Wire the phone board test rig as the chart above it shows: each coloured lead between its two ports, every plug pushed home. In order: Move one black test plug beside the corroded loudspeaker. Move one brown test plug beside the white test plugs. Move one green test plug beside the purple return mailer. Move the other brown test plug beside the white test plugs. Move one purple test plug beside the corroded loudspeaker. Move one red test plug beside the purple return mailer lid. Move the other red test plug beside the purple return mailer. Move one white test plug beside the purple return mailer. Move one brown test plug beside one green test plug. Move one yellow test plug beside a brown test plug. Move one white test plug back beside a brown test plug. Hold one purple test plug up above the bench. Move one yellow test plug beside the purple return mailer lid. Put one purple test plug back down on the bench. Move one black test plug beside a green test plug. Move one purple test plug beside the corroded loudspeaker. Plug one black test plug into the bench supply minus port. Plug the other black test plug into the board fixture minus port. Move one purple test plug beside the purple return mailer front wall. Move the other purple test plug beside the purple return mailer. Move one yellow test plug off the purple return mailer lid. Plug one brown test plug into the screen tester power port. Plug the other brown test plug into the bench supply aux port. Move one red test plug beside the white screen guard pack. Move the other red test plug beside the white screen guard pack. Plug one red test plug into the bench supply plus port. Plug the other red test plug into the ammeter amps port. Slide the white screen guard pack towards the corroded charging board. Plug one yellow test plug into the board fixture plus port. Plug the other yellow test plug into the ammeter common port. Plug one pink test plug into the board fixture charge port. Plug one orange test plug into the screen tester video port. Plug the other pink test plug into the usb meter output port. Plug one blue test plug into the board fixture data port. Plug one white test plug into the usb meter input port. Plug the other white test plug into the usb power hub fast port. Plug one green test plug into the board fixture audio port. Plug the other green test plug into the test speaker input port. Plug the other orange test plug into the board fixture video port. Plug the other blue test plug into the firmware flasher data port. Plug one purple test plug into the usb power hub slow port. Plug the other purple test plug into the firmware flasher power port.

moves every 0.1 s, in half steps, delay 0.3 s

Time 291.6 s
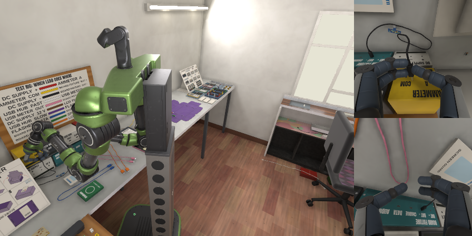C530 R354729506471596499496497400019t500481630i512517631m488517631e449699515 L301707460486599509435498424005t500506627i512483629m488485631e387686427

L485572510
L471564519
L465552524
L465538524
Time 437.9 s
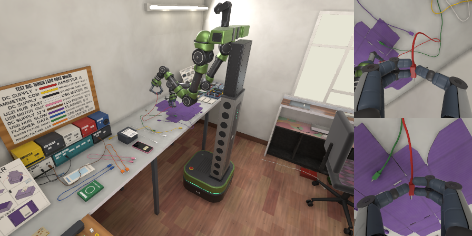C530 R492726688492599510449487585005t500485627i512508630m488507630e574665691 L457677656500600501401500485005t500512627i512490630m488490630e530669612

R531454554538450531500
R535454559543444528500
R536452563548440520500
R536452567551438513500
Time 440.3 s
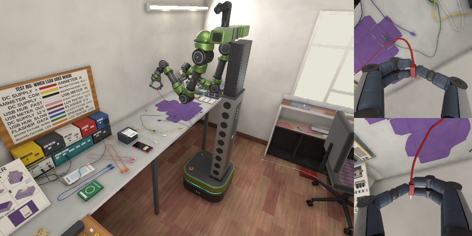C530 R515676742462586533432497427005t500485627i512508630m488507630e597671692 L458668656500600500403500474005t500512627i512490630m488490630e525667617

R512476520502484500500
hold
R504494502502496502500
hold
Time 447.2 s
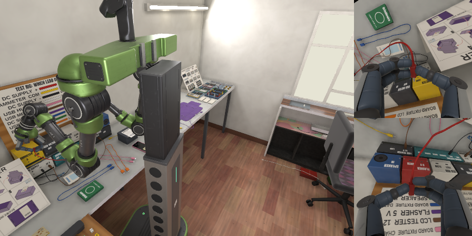C530 R358668544455588516466500406005t500485627i512508630m488507630e446671510 L320668440500600500412500452005t500512627i512490630m488490630e396667418

hold
hold
hold
hold
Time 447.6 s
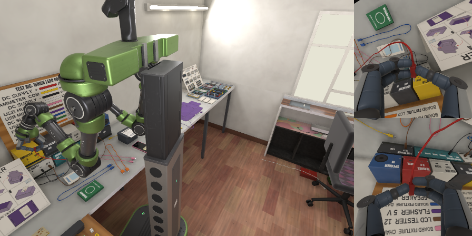C530 R359667544455588516466500406005t500485627i512508630m488507630e446671510 L322667440500600500412500452005t500512627i512490630m488490630e396667418

hold
hold
hold
R505506489 L505514509500494500500
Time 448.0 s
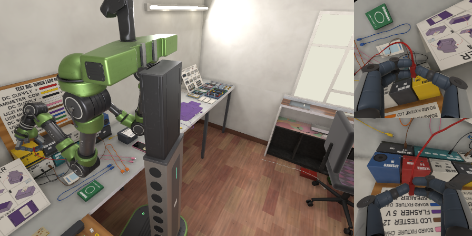C530 R358668545455588516466500406005t500485627i512508630m488507630e446671510 L321668440500600500412500452005t500512627i512490630m488490630e396667418

R512512473498498500500 L509530521500486500500
R522522452496496501500 L519556539500476500500
R530528437496494501500 L526576552500466500500
R533534430494492501500 L529588560500460500500
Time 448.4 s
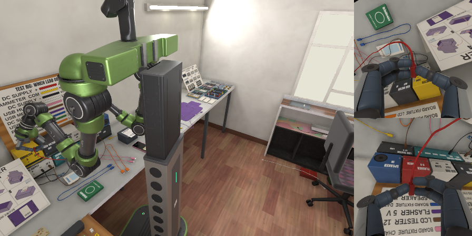C530 R359668544455588516466500406005t500485627i512508630m488507630e446671510 L321668441500600500413500451005t500512627i512490630m488490630e396667418

R533534430494492501500 L529590560500460500500
R526530439494492501500 L524576551500466500500
R520522452 L517560539500474500500
R512512471 L511536524
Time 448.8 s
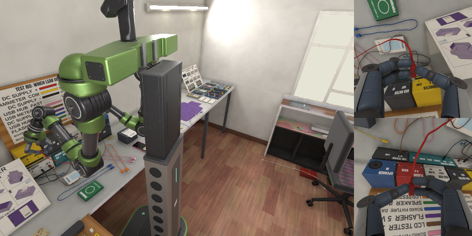C530 R362672535454588513469498405005t500485627i512508630m488507630e453672508 L324679448500600500422500438005t500512627i512490630m488490630e400668419

R508506485t500503499i500497498m500496498
hold
hold
Ri500497499
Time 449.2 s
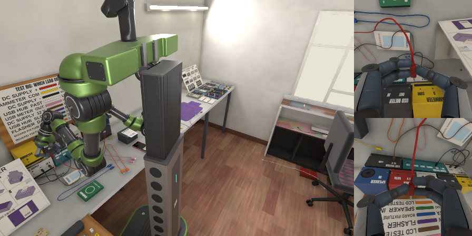C530 R366676527453588510472496404005t500485627i512508630m488507630e460672507 L327690455500600500433500426005t500512627i512490630m488490630e402668420

hold
hold
hold
R500498498 L502498496
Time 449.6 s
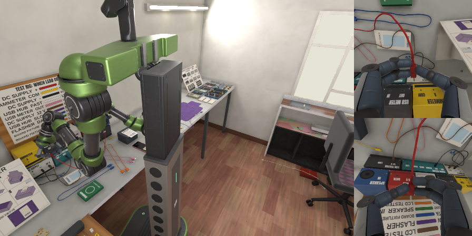C530 R366677526453588509472495404005t500485627i512508630m488507630e461672508 L327690456500600500434500425005t500512627i512490630m488490630e402668420

R501498496
hold
hold
hold
R502500500
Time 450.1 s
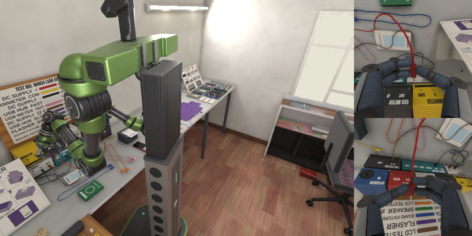C530 R366677526453588509472495404005t500485627i512508630m488507630e460672508 L327690455500600500434500425005t500512627i512490630m488490630e402668420

R502504500 L502504500
R502514500e500514500 L502514500e498514502
R502526498e500528500 L502526500e498528502
R502540498e498544500 L502540498e498544502
R502550498e500552500 L500550498e498552500
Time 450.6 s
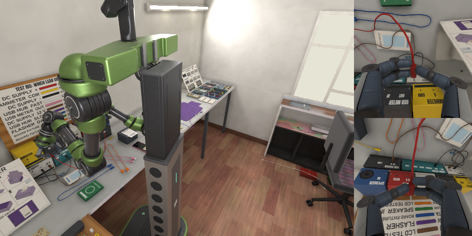C530 R366677526453588509472495404005t500485627i512508630m488507630e460672508 L327691455500600500434500425005t500512627i512490630m488490630e402668420

R502562498e504556501 L500562498e500556498
R502566498e506556501 L502566498e502558498
R502564498e504556501 L502564500e502556498
R502558500e502556500 L502558500e500556500
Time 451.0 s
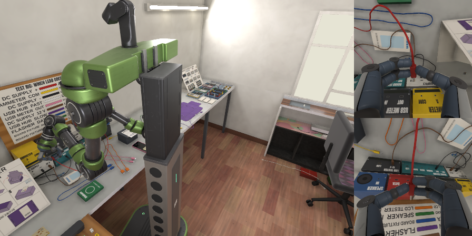C530 R366684526453588509472495404005t500485627i512508630m488507630e461678508 L327698455500600500434500425005t500512627i512490630m488490630e402674420

R502556500e500556500 L502556500e500556502
R502556500e498556500 L502556498e500556500
R502552498e498556500 L502554498e498556502
R502554498e498556500 L502554498e498556502
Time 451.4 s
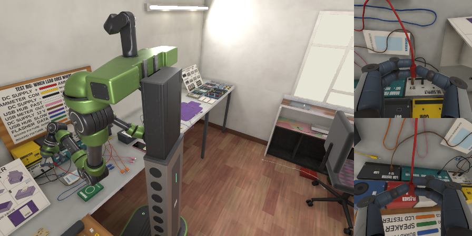C530 R366694526453588509472495404005t500485628i512508630m488507630e462687508 L327708455500600500433500425005t500512627i512490630m488490630e403683420

R502552498e496556499 L502550498e498556502
R502554500e498556500 L502552500e498556502
R502554500e498556500 L500554500e498556502
R500554500e498556500 L500556500e500556502
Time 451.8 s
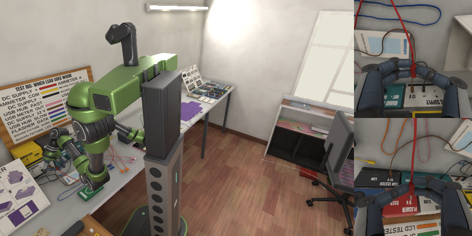C530 R366703526453588509472495404005t500485628i512508630m488507630e462696508 L327717455500600500434500425005t500512627i512490630m488490630e403692420

R500554498e498556500 L502556498e500556500
R500554498e498556500 L502554498e500556500
R502554498e500556500 L502554498e500556500
R502554500e500556500 L502554500e498556502
